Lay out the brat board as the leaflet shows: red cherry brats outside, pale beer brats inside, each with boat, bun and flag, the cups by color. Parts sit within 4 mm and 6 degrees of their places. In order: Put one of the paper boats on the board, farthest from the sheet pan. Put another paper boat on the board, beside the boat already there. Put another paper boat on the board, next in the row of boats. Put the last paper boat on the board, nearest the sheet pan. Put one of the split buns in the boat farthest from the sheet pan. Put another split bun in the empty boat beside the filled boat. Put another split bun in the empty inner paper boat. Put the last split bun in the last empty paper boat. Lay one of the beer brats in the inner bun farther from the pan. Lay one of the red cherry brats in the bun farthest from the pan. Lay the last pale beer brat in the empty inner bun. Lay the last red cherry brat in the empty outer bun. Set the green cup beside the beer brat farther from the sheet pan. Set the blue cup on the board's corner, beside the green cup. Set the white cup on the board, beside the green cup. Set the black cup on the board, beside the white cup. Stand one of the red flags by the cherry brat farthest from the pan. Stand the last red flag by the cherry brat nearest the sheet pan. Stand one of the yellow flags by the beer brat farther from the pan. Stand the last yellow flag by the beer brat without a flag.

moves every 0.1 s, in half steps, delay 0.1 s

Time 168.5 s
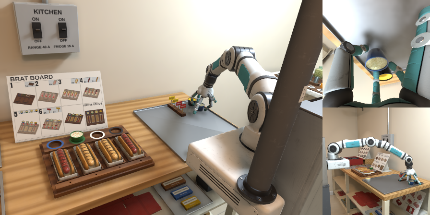C526 R575663599488597519428478566068t500458647i613464629m525534647r475535647l387464629e585559494

Rt500509500m495492500r505492500
Rt500510500m493491500r506491500
Rt500511500m493491500r507491500
Rt500502499i499500501m499499499r501498499
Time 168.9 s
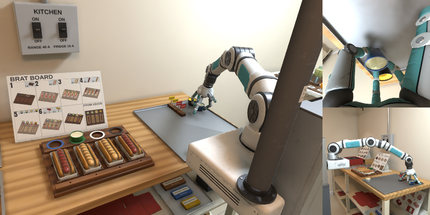C526 R575663599488597519428478566053t500466647i613464629m520528647r479528647l387464629e585560494

Rt500505497i495501504m497497497r503497497l503501503
Ri494501505r503496497l506502505
Rt500508497i494502505m495494497r505493497l506502506
Ri494502505m496494498r505494498l506502505
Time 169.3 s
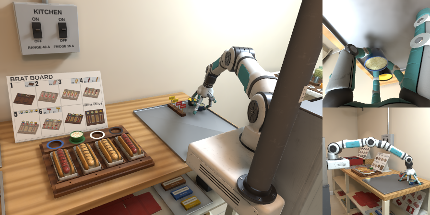C526 R575663599488597519428478566051t500467647i609464632m520527647r480528647l390464632e585560494

Ri494502505l506502505
Ri494502504l506502505
Ri494502504r504494498
R501494498i494502504l502500501
